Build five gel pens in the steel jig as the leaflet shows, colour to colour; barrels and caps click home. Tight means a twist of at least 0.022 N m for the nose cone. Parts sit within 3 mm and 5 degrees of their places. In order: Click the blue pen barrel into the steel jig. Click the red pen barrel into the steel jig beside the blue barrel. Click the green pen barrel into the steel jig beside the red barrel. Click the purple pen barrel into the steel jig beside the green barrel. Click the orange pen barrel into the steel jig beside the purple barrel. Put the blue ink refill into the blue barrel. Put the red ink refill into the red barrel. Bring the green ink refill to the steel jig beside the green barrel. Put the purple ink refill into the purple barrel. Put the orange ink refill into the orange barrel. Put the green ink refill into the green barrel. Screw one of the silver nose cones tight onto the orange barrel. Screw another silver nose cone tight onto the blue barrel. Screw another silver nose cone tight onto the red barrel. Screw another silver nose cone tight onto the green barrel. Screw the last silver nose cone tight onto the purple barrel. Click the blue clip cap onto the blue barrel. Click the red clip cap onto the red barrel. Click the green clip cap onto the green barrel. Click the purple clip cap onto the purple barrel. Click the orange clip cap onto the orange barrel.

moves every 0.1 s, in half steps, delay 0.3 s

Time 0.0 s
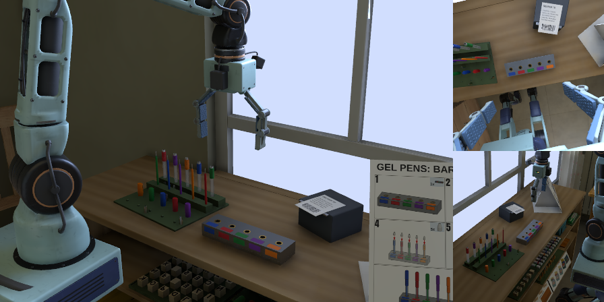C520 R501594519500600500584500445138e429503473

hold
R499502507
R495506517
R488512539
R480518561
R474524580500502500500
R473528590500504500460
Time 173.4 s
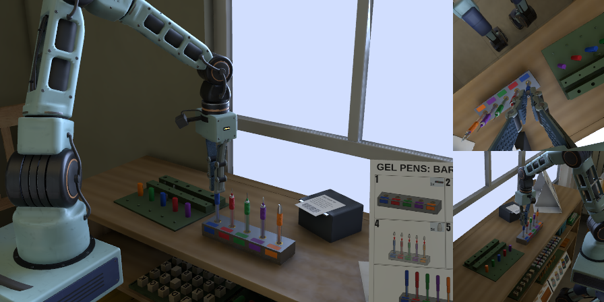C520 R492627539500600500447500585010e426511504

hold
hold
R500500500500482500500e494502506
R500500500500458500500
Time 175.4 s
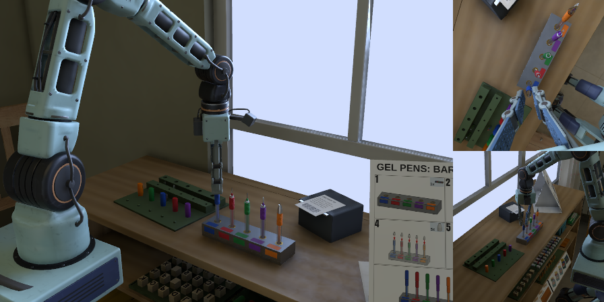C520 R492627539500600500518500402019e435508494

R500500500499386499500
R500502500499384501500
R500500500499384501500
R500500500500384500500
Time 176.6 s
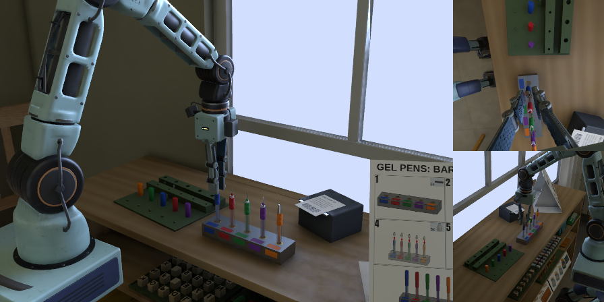C520 R492627539500600500536500593019e441508487

R500500500500408500500
R500500500500438500500
R500500500500456500500
R500500500500474500500e510500490
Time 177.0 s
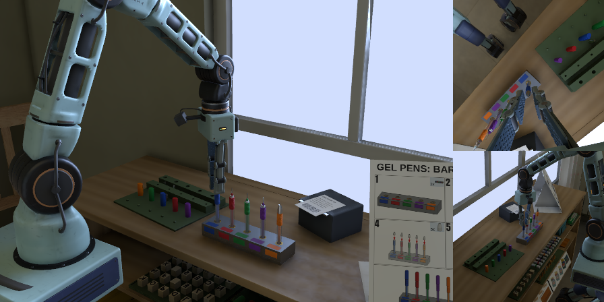C520 R492627539500600500455500589019e443508485

R500500500500490500500
hold
hold
R500500500500500500481
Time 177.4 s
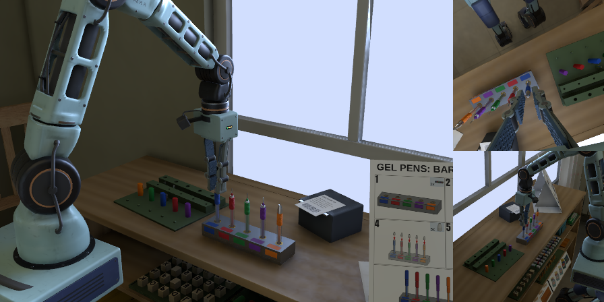C520 R492627539500600500432500574019e444508484

hold
hold
hold
hold
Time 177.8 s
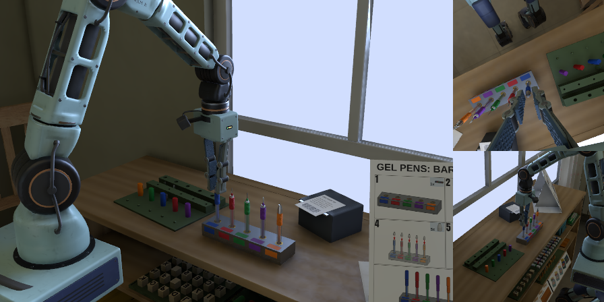C520 R492627539500600500432500573016e445508484

hold
R500500500500512500500
R500500500501538499500
R500500500501568499500
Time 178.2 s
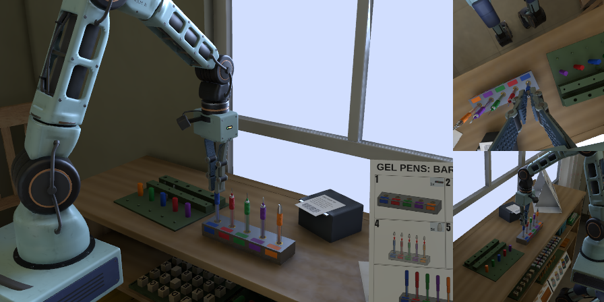C520 R492627539500600500432500573009e445508484

R500500500500594500500
R501500501500610500500
R501500501500614500500
R500500500500604500500
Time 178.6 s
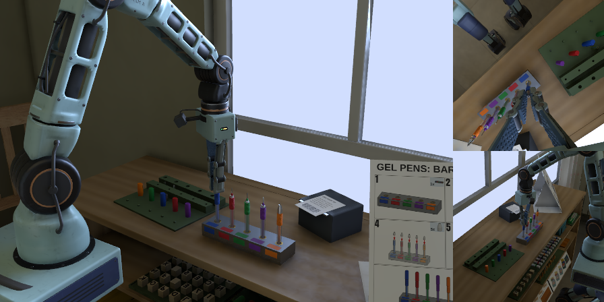C520 R492627539500600500463500593009e444507484

R500500500500576500500
R500500500500550500500
R500500500500540500500
R500500500500538500500
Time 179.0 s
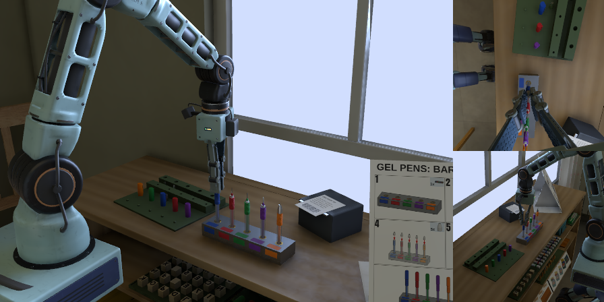C520 R492627539500600500539500592009e442507486

R500500500500538500500
R500500500500550500500
R500500500500580500500
R500500500500604500500
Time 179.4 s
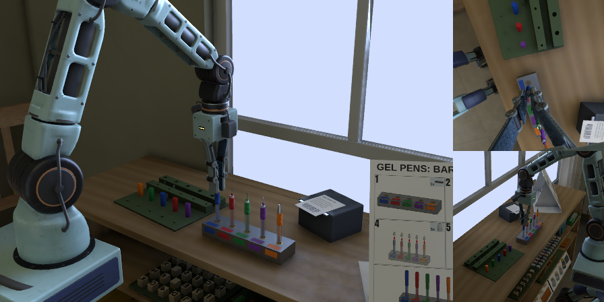C520 R492627539500600500566500575009e442507487

R500500500500616500500
R500500500500618500500
R500500500500614500500
R500500500501614501500
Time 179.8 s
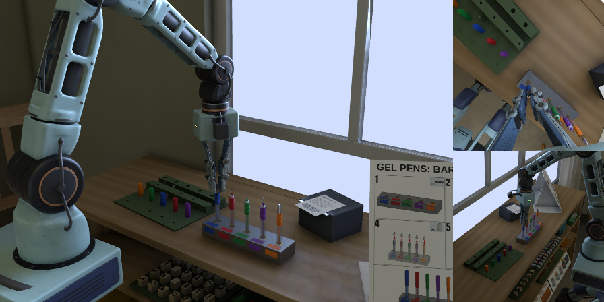C520 R492627539500600500598500521009e440507488

R500500500501618501500
R500500500500616500500
R500500500500616500500
R500500500500618500500
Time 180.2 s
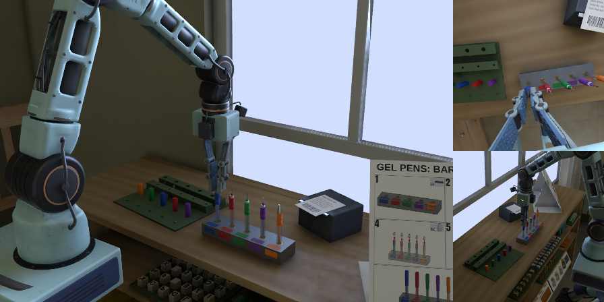C520 R492627539500600500580500439009e439507490

R500500500500618500500
R500500500500604500500
R500500500501574499500
R500500500501548499500
